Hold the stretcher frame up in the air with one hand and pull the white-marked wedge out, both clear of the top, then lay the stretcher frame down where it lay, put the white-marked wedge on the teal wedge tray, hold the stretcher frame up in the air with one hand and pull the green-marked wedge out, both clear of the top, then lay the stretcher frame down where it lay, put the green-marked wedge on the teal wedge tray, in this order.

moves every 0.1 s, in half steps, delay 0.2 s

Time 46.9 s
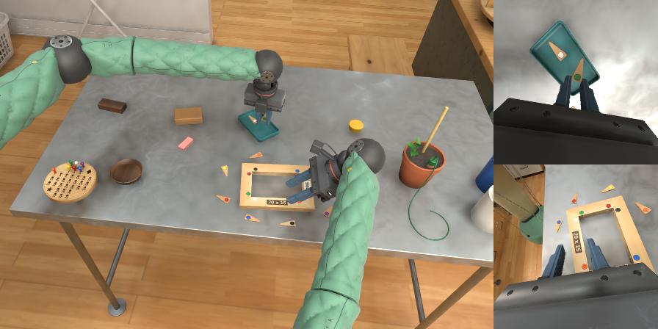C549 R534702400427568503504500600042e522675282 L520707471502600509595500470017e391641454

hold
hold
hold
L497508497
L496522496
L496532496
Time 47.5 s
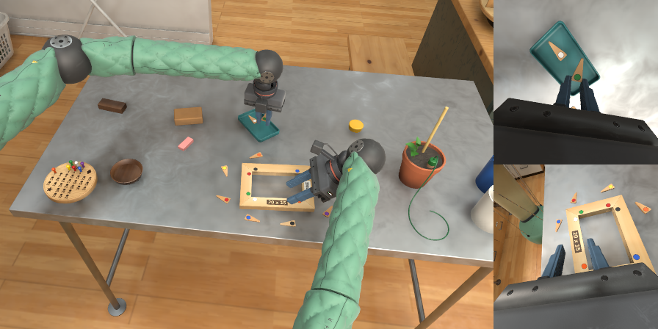C549 R534703400427568503504500600042e522675282 L520707471502600509595500470017e391641454

L496532496
L497524497
L499514499499498499510
L500504497499498499507
L499500496500500500500
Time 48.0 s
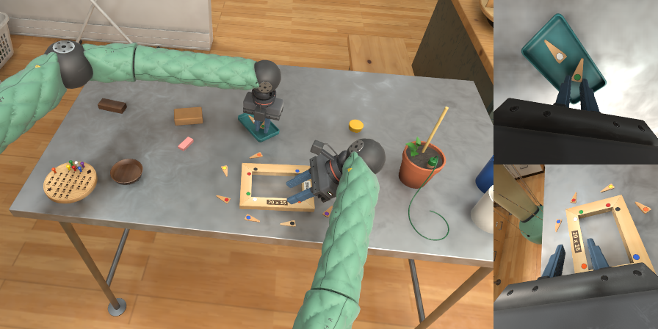C549 R534703400427568503504500600042e522675282 L519715471503600508596500470017e391645454

hold
hold
hold
hold
hold
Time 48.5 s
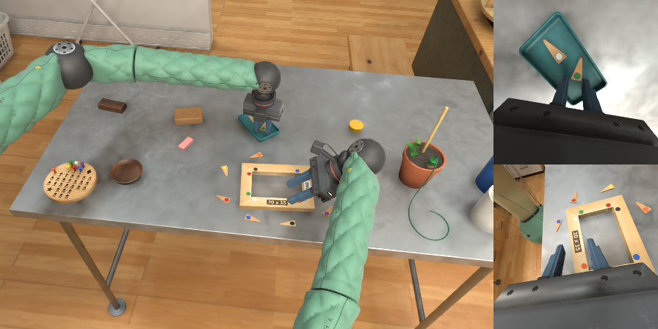C549 R534703400427568503504500600042e522675282 L519716470503600508596500470024e391645454

R493462493500500500508e498478515 L499468499e521494494
R489430485e508452500 L497436497500500500526e519480494
R483412475e515448489 L493410493e514472495
R473418465e512470481 L486406485e509472495
R466428458 L477406481e499474499
R466438455 L468412475e493472501
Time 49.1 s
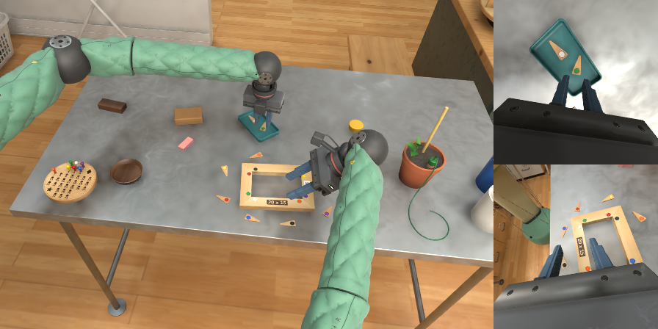C549 R532692398427568503504500600050e525668278 L519706470503600508596500470034e390640455

R477462469 L462418470
L458426466
L471452475
R499498499500500500500
hold
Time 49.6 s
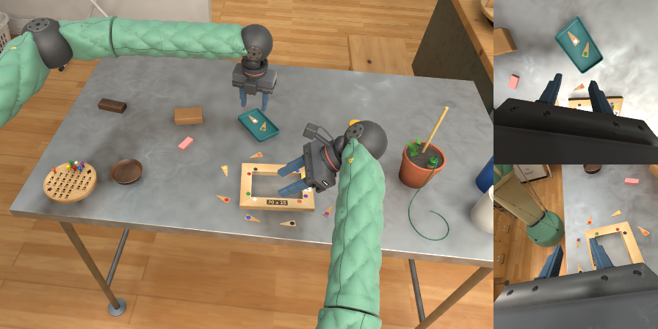C549 R526680390427568503504500600050e529666269 L510683463503600509596500470050e380630457

R500498497
L499496496
hold
hold
hold
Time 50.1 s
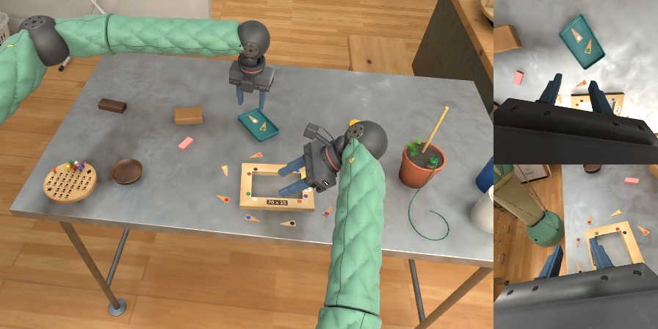C549 R526680390427568503504500600050e529666269 L509683463503600508596500471050e380630457

hold
L500496497
hold
hold
hold
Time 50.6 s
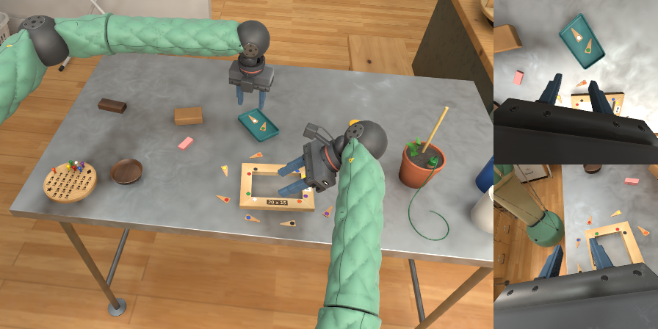C549 R526680390427568503504500600050e529666269 L509682463503600508596500470050e380630457

hold
hold
hold
hold
hold
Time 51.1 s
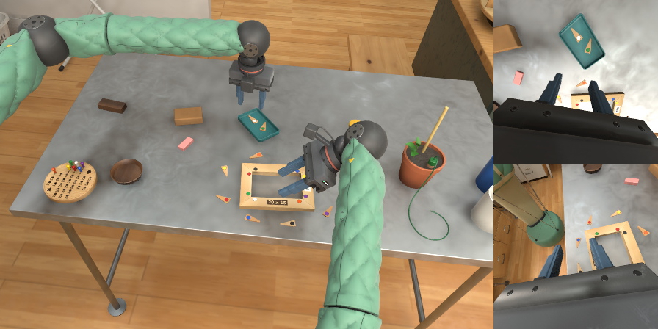C549 R526680390427568503504500600050e529666269 L509682463503600508596500470050e380630457

done
